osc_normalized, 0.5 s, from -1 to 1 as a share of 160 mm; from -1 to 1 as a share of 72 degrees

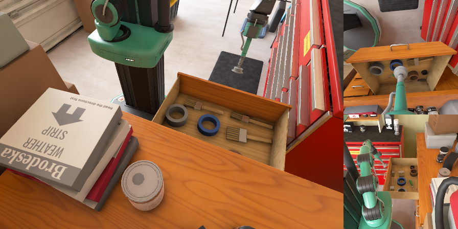R 60 534 869, 43 -3 -90, 7 100 0, 40. Camera 685 477 1358, -56 -19 -81, -34 94 1

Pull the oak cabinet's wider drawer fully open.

[0.002, -0.009, 0.003, 0.000, 0.000, 0.000, -1.00]
